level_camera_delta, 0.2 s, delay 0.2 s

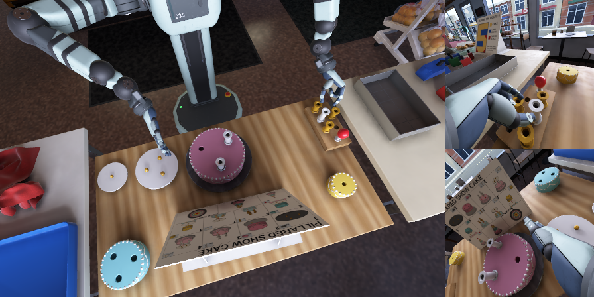R -181 592 323, 94 31 -10, -27 58 -76, 23, tips 46 87 63, 22 120 81, 4 126 89, -15 122 82. L 374 675 484, -22 75 -62, -94 0 33, 20, tips 13 -17 105, 13 -62 105, 6 -37 62, -8 -34 55. Base. Camera 799, -5 91 40, 100 5 0

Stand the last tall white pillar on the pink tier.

R500500500500500500501t500500500i500500500m500502497r500499501 L496530478499499501499t500499500m500500500r500500500 B500500500
